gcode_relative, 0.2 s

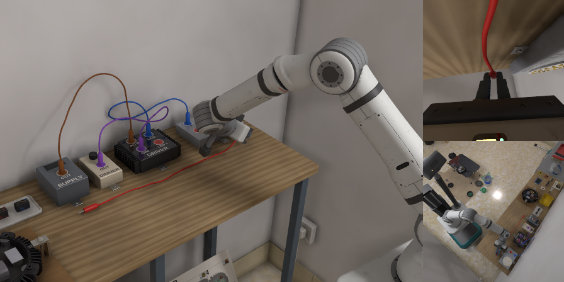R 652 95 37, 30 -76 -58, 95 30 10, 11. Camera -402 916 850, 70 -47 -54, -54 -84 4

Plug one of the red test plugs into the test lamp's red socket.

G91 G1 X1.8 Y2.5 Z16.5 A7.9 B-10.4 C-4.7 S0.0
